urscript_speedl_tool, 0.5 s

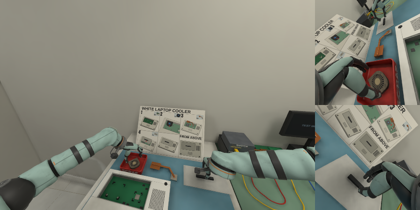R 224 492 375, 0 100 1, 22 -1 98, 24, tips 13 21 104, 18 58 105, 3 57 105. L -133 480 456, 0 100 1, -85 0 -52, 62, tips 13 -2 104, 18 -76 105, 3 -77 105. Base. Camera 540, 0 36 93, 100 1 0

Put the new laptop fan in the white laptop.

speedl(in_tool([0.000, 0.000, 0.000, 0.00, 0.00, 0.00]), a=5) # right
rq_move(181) # right
set_thumb([0.000, 0.000, 0.000]) # right
set_index([0.000, 0.000, 0.000]) # right
set_middle([0.000, 0.000, 0.000]) # right
speedl(in_tool([0.124, -0.028, -0.051, -0.01, 0.01, -0.26]), a=5) # left
rq_move(59) # left
set_thumb([0.000, 0.000, 0.000]) # left
set_index([0.000, 0.000, 0.000]) # left
set_middle([0.000, 0.000, 0.000]) # left
set_base([0.000, 0.000, 0.000])
